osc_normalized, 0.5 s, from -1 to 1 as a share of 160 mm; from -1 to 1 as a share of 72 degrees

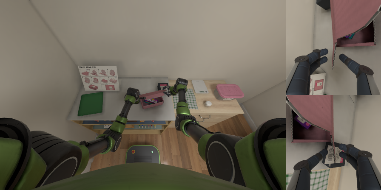R 675 -231 1012, 52 47 -72, 69 27 67, 28, tips 0 -23 146, 12 22 147, -12 22 147. L 602 43 1015, 67 -13 -73, -74 -4 -67, 28, tips 0 23 145, 12 -22 147, -12 -22 147. Base. Head 0 57. Camera 106 -1 1824, 54 0 -84, 0 -100 0

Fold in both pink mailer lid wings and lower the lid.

[-0.002, 0.001, 0.002, 0.000, 0.000, 0.000, 0.76, 0.000, 0.043, 0.002, 0.000, -0.043, 0.000, 0.000, -0.045, 0.000, -0.001, 0.002, 0.002, 0.000, 0.000, 0.000, 0.76, 0.000, -0.041, 0.000, 0.000, 0.039, 0.001, 0.000, 0.040, 0.001, 0.000, 0.000, 0.000, 0.000, 0.000]
